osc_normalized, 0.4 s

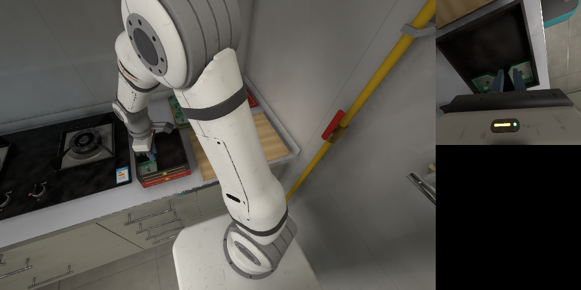R 440 220 108, 0 0 -100, -97 26 0, 20. Base. Camera -7 126 688, 57 -19 -80, -32 -95 0

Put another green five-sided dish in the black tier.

[0.346, -0.452, 0.009, 0.005, -0.008, -0.008, 0.49, 0.000, 0.000, 0.000]
